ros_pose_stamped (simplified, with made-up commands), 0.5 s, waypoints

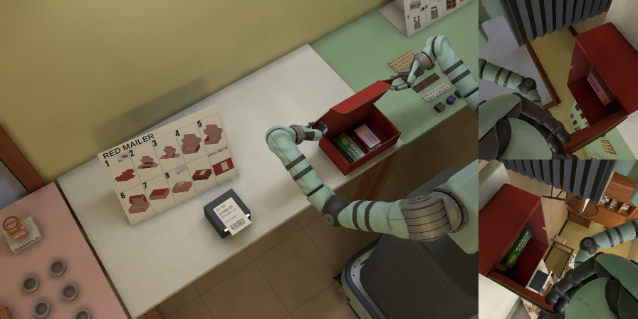R 535 -149 962, 54 70 -46, -79 61 -1, 10, tips 13 27 104, 17 49 105, 3 49 105. L 536 175 963, 56 -69 -46, 78 62 1, 12, tips 13 -26 104, 18 -51 105, 4 -50 106. Base. Camera -116 890 2404, 42 -26 -87, -54 -84 -1
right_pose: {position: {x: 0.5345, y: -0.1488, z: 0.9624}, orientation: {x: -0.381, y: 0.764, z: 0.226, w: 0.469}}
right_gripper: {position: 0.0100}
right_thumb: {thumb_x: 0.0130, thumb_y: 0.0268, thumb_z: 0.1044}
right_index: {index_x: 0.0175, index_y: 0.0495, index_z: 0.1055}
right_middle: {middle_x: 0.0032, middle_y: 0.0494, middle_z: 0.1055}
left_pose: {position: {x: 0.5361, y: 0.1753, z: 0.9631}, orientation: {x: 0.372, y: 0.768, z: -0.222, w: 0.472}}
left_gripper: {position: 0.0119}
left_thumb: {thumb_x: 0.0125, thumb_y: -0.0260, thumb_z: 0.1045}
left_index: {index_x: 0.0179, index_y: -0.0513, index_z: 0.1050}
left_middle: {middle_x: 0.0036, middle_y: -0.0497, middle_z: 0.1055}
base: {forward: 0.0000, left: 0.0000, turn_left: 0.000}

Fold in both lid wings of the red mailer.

right_pose: {position: {x: 0.5284, y: -0.1472, z: 0.9624}, orientation: {x: -0.368, y: 0.777, z: 0.211, w: 0.465}}
right_gripper: {position: 0.0000}
right_thumb: {thumb_x: 0.0146, thumb_y: 0.0475, thumb_z: 0.0968}
right_index: {index_x: 0.0166, index_y: 0.0338, index_z: 0.1000}
right_middle: {middle_x: 0.0040, middle_y: 0.0395, middle_z: 0.1016}
left_pose: {position: {x: 0.5278, y: 0.1735, z: 0.9611}, orientation: {x: 0.356, y: 0.784, z: -0.204, w: 0.466}}
left_gripper: {position: 0.0091}
left_thumb: {thumb_x: 0.0125, thumb_y: -0.0250, thumb_z: 0.1045}
left_index: {index_x: 0.0179, index_y: -0.0427, index_z: 0.1052}
left_middle: {middle_x: 0.0036, middle_y: -0.0507, middle_z: 0.1055}
base: {forward: -0.0002, left: -0.0001, turn_left: 0.001}
